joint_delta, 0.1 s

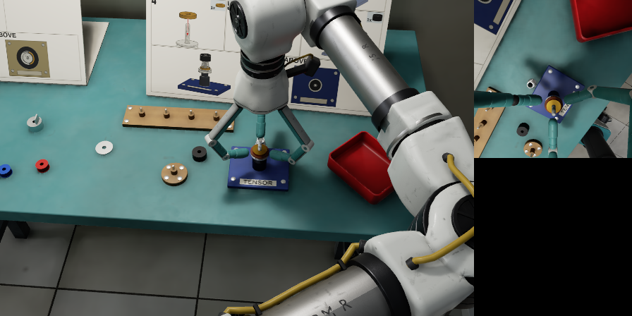R joints 98 71 -85 94 -89 97 30, 524 -390 908, 0 0 -100, -99 12 0, 38, tips 0 -25 167, 22 13 167, -22 12 167. Torso joints 266. Base. Camera -38 -342 1622, 62 -1 -78, -4 -100 -1

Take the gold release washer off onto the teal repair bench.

R499500500500500500499498t500502500i498499500m502499500 B500500500
